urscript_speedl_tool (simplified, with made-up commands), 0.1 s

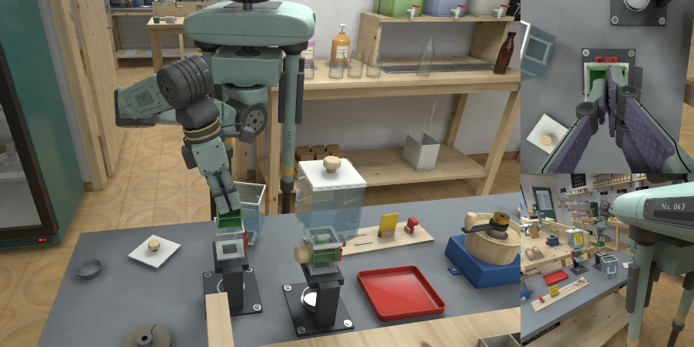R -56 401 606, 25 97 3, 18 -1 -98, 1. Base. Camera 637, 1 49 87, 100 -1 0

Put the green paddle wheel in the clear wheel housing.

speedl(in_tool([-0.028, -0.010, 0.097, 0.00, 0.00, 0.00]), a=5)
rq_move(255)
set_base([0.000, 0.000, 0.00])
